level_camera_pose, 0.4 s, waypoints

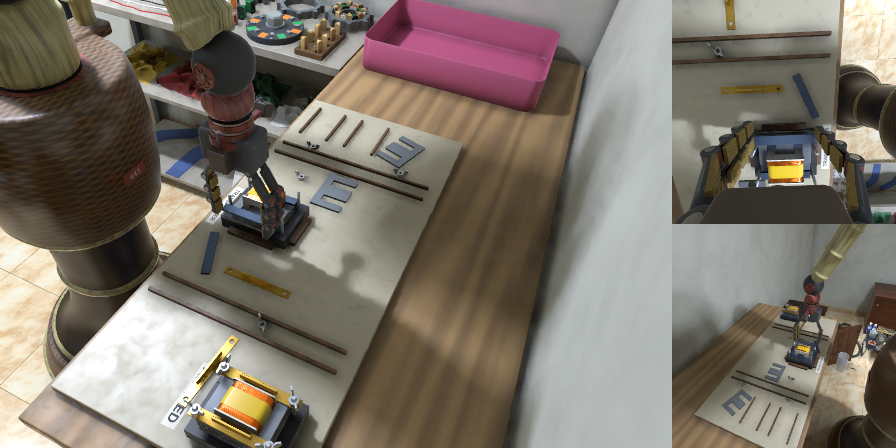R -131 603 595, 0 100 0, -91 0 42, 95. Base. Camera 692, 3 72 69, 100 -4 0
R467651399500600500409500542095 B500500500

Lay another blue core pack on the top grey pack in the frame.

R468655400500600500409501541084
